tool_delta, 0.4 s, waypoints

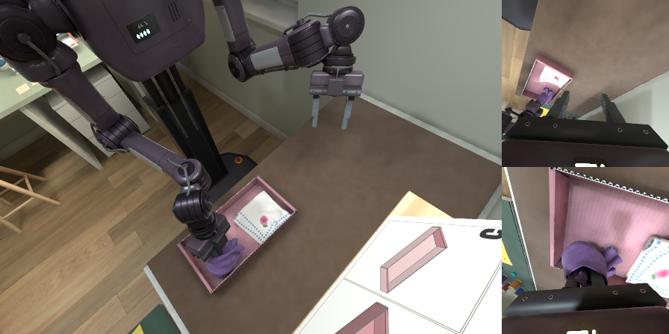R -178 664 134, 8 94 -33, 47 25 84, 16. L 134 464 404, -9 88 -46, 97 -2 -24, 60. Base. Camera 736, -12 84 53, 99 14 0

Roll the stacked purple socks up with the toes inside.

R499500477500501500500 L500500500 B500500500
